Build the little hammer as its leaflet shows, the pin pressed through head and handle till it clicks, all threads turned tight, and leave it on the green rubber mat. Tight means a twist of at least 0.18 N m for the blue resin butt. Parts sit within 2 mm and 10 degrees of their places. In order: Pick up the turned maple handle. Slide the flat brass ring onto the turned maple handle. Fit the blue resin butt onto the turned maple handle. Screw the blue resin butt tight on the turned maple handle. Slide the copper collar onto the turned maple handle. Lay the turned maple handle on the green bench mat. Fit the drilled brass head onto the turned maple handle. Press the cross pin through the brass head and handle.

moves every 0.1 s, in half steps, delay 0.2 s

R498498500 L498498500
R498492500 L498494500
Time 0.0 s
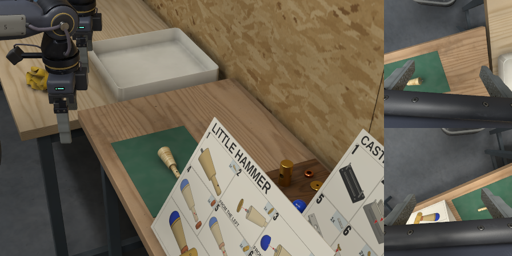C534 R441662489500600500493500600110e373593452 L437671574500600500493500600110e365592600

R498480500e500482500 L498480500e500482500
R498464500e500464500 L498462500e500464500
R498454500e500454500 L498452500e500454500
R496456499e502458500 L498458500e502458500
R498464500e502460500 L498466500e502460500
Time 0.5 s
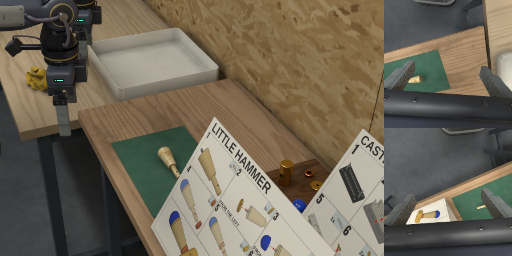C534 R441657489500600500493500600110e373589453 L437665574500600500493500600110e365588600

R498480500e502476500 L498480502e502474500
hold
hold
hold
hold
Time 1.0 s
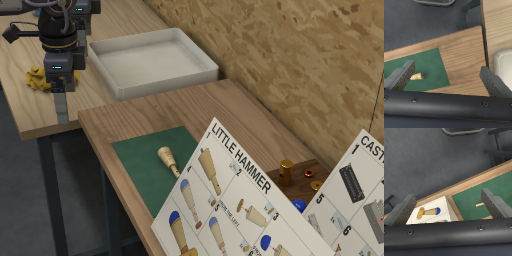C534 R441651489500600500493500600110e373581452 L437659575500600500493500600110e365581600

hold
B504498503
B511493509
L500500498 B521486516
B531480522
B539475529
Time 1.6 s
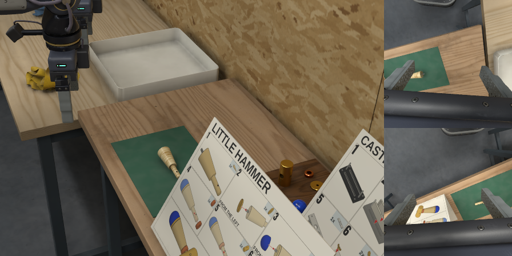C534 R446651490500600500491500600110e379581451 L440659575500600500490500600110e368581599

B546471535
B551468538
B556466541
B557465542
B558464543
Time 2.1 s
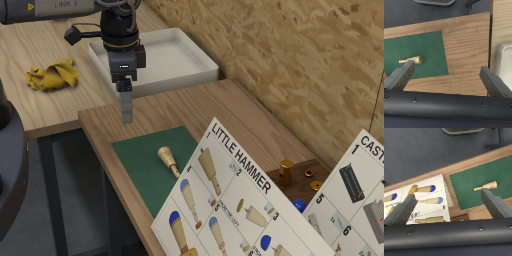C534 R477651491500600500478500598110e415581444 L459659574500600500478500598110e385581589

B556465542
B553468540
B548471536
B540475529
B533478525
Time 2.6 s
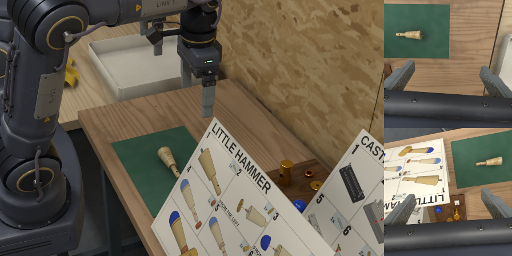C534 R511651497500600500464500593110e456581442 L482659577500600500464500593110e405581581

B523485517
B514491511
hold
hold
hold
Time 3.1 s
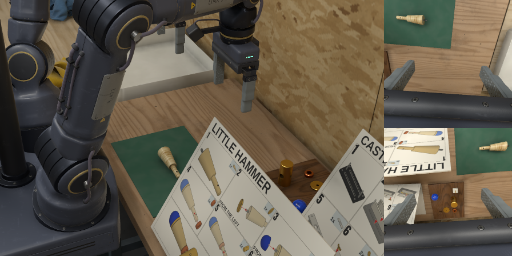C534 R524651501500600500459500591110e472581443 L490659580500600500458500591110e413581579

hold
hold
hold
hold
R512506504 L498512490500490500466
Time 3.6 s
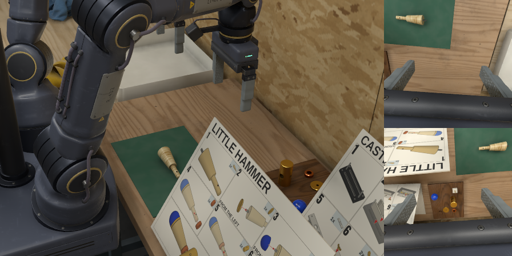C534 R524651501500600500459500591110e472581443 L489659580500600500458500591110e413581579

R529514509 L499528479503478499500
R552528516 L502548467503464499500
R568540520501500498500 L502564454504450497500
R575556521502500496500 L503578447504440497500
R576568519504500493500 L501582442504436497500
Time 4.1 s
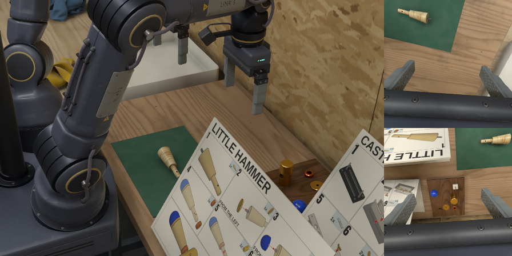C534 R534657505500600500459500591110e481584449 L490669573500600502437499577098e417581578

R574578518505500491500 L502584440504434497500
R568578517505500491500 L501582442504436497500
R567578519503500490500 L501586442505434498500
R561572516503500490500 L501584442505434498500
R546554511504500493500 L501582442504434497500
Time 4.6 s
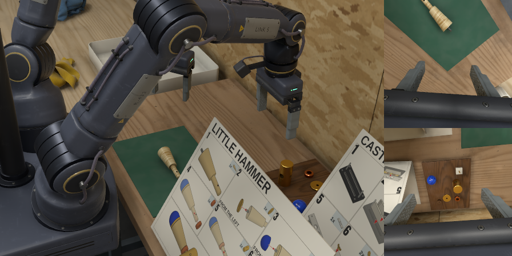C534 R553677510506600503459500591110e496591458 L491692558499600506404497529076e433582569

R528534508503500495500 L501582442504434497500
R513514505 L500580444504436497500
R504504502 L500574448504440497500
L500554462504456497500
L500536475502472496500
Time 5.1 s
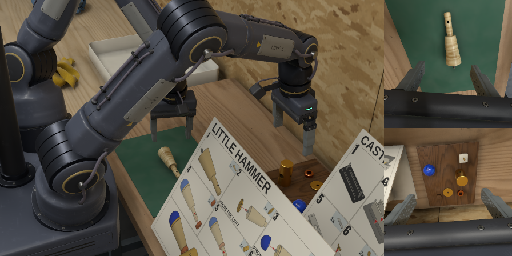C534 R561685511509599504459500591110e501596461 L491714543496600509404499471076e452590550

L498516487499486497500
L497504496
hold
L499498502500500500500
hold
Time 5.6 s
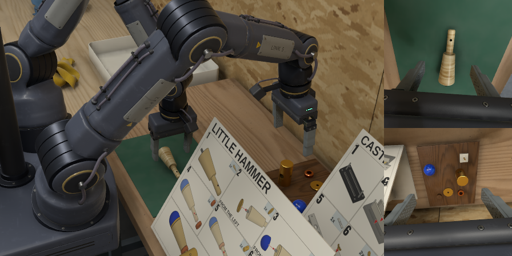C534 R561685511510599504459500591110e501596461 L491719540496600509409500458076e455593544

L497500501
hold
R495498502
R495496502
hold
hold
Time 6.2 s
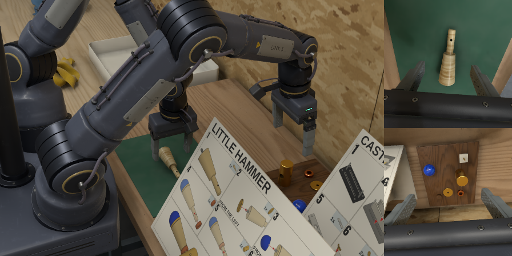C534 R561685511510599504459500591110e501596461 L491719540496599509409500458076e455593544

hold
R502506501500492500460 L497504501500500500482
R509516505500480500460 L496512500500500500474
R516530508497462501460 L496522500
R523540512496448500500 L497528501500502500500
R527548512496440500500 L497530501
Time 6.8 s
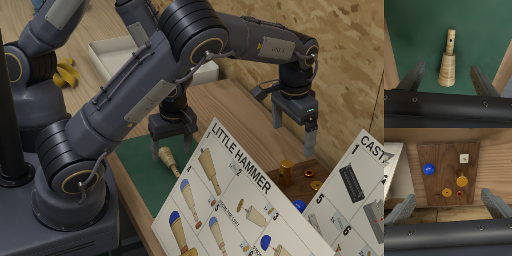C534 R562688512509599505449500586110e504598462 L491721540496599509409500458074e457594544

R529550513496436503460 L498528499
R530552511496434503467 L496520500
R530550511496436500500 L497512501
R527550512496436500500 L497506501
R527550512496436500500
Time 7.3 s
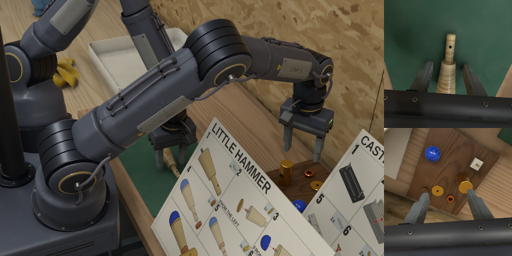C534 R570701515504600505411501545052e516612465 L491728540496599509409500459050e461598542

R529552513497434501500
R529550513497436501500
R529548513496438500500
R527544509496442500500
R519534508497456501500
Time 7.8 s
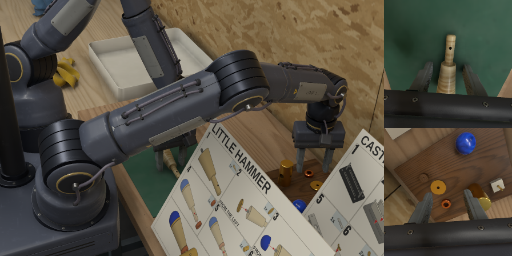C534 R579715518501600502401501488052e524628470 L491728540496599509409500459050e461598542

R512522504498472499500 L497498501500500500460
R505508503499486497500 L497498501500500500460
L497500501500500500460
R497498501500500500500
R497498501500500500500
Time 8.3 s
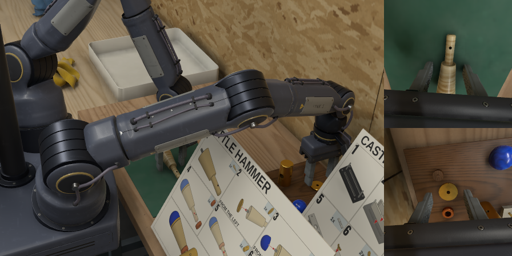C534 R583722519500600500409500459052e526635472 L491728540495599509409500459050e461598542

L498498499501500498461
hold
hold
hold
hold
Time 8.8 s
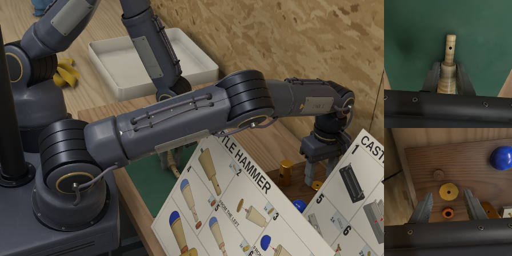C534 R583722519500600500409500459052e526635473 L491728540496599510409500459026e461598541

hold
hold
L497498501
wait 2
R496502500 L497490501
R496508500 L497480501
R496516500 L497470501498506499500
R496520500 L498464504496516498500
R496516500 L501462507493530496500
R497510501 L502464510489542494500
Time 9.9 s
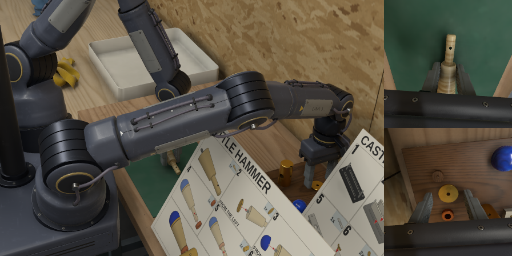C534 R583725519500600500409500459052e527636473 L491723540497600508407501464026e457594544

L503468508489552492500
R497500501 L503470508487556491500
L503472508487554491500
L502474510489550492500e477496578
L501478507492540494500
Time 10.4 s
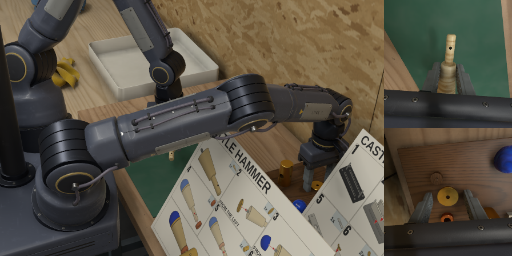C534 R582727519500600500409500459052e527637473 L492714542506600497400506508026e450589560

R497498501500500500460 L500486504495526497500
R498498499500500500460 L498492499496512498500
R498498499500500500460 L498498499
R498498499500500500460
R497498501500500500490 L497500501500500500500
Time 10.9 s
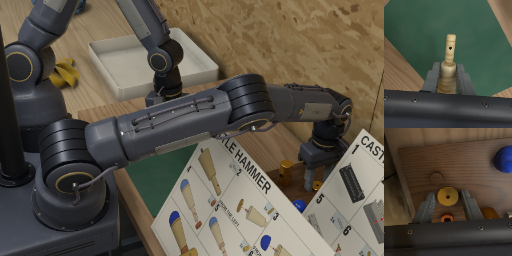C534 R583727519500600500409500459035e527637473 L492711543508599491405510529026e447589570

R497498501500500500490
R497498501500500500490
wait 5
R496488500 L499496502500510496500
R493476501500502500500 L502494505497522492500
R482454504500508504500e496482491 L503492508497540485500
R467436507502516510500 L503490511495554479500
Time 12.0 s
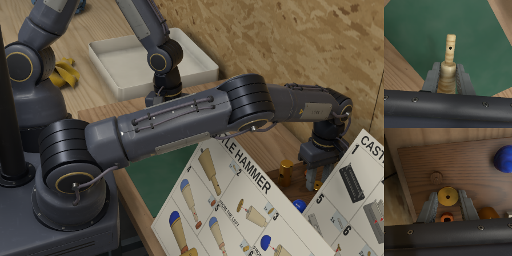C534 R582726519500600500409500459035e527637473 L493711543509599491406511531026e447589570

R451418511502524514500 L504488513494564477500
R435408516501530519500 L503486515495566475500
R429404519502534522500 L504486513497566471500
R427402518502536522500 L504486513499566468500
R424402519501536523500 L507488513499564463500
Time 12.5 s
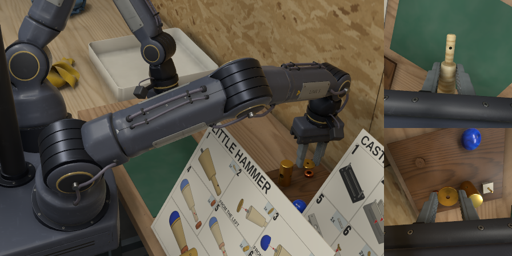C534 R573709522491600502404491475035e523626470 L494709546519596479435528570026e441591584

R424404521503538524500 L507486513501562460500
R421418522504536522500 L505486512501560460500
R414432523507536522500 L503486511502560458500
R400454527509536523500 L504488509504560454500
R392476529509536521500 L504490505505556451500
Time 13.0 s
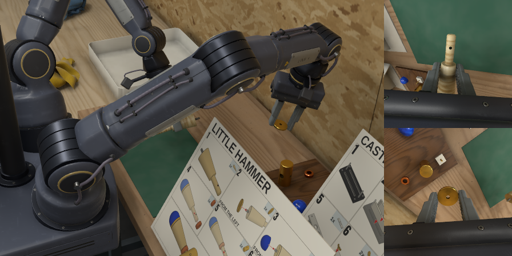C534 R551683528472595513405471510035e514610464 L496705550534586462502540592026e429601607

R384490532512536520500 L504492500505552446500
R381494533513538518500 L503494495506548445500
R388496529514536516500 L501494494508544446500e453610568
R397496528512534515500 L501494494506542449500e450626564
R426498520510524512500 L499494497503530463500
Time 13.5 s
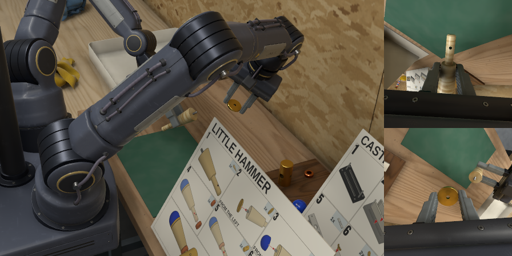C534 R523678537464587533419453536035e504598454 L498703550548568445560520578026e417624627

R451498512507516508500 L499496497503520477500
R475498505504508505500 L500498496502510488500
R488498501 L500500496501504494500
L499500497501502498500
hold
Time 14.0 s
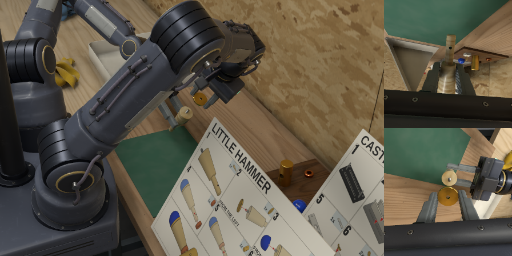C534 R508678541464582544430445545035e500595451 L498702550552557437577501564026e411640633

hold
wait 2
R499500497 L499498497
R500500496
hold
hold
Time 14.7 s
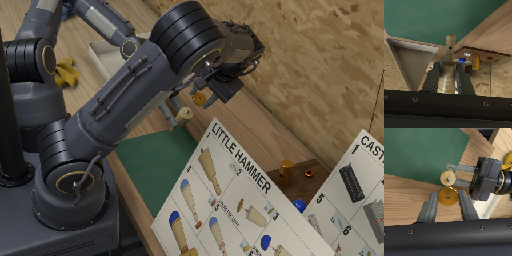C534 R508678541464582544430445545035e500595451 L498702550552557437577500563026e411640633

hold
R493508501
R485518503502500501500
R475528505
R471534508
R477532510
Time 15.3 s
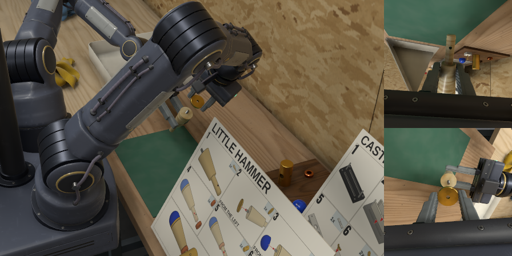C534 R506682542463582544430444545035e501596452 L498702550552557437577500563026e411640633

R484526510
R489518508
R495514506
R497508505502500501500
R496504503
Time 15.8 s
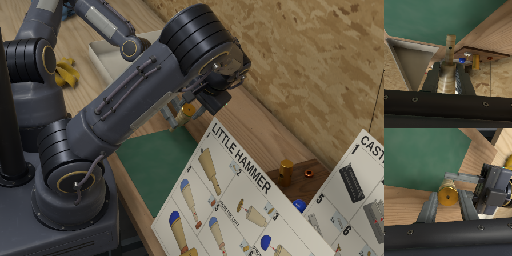C534 R502688545463582544430444545035e504598455 L498702550552557437577500563026e411640633

hold
hold
hold
R498502499
R497506501
R495508502
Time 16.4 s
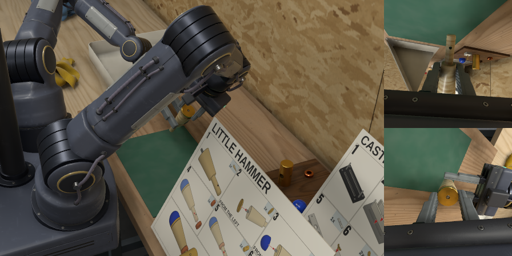C534 R502689545463581545430444544035e505599456 L498702550552557437577500563026e411640633

R495508502
R495506502
R497504501500500500513
hold
hold
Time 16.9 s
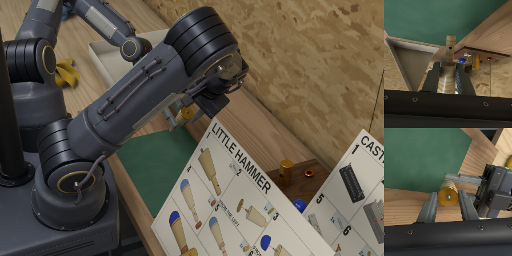C534 R501691546463581545430444544035e505600457 L498702550552558437577500563026e411640633

hold
hold
hold
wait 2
R502488492
R509478487498502499506
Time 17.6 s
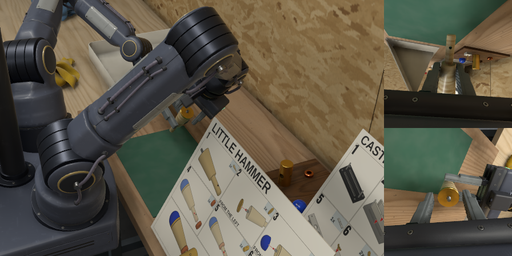C534 R501691546463581545430444544048e506600457 L498702550552557437577500563026e411640633

R532470478496512500500
R554468474492522498500
R581478470488538498500
R599490471482554495500
R612496471480564494500
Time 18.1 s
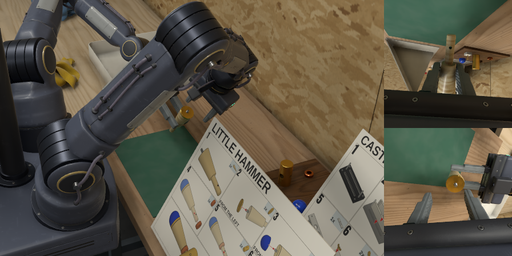C534 R512685541471584545438447558054e501595453 L498702550552557437577500563026e411640633

R618498469478568495500
R621502467478570495500
R615506466478568495500
R606518456477568497500e508508540
R587532446478568502500
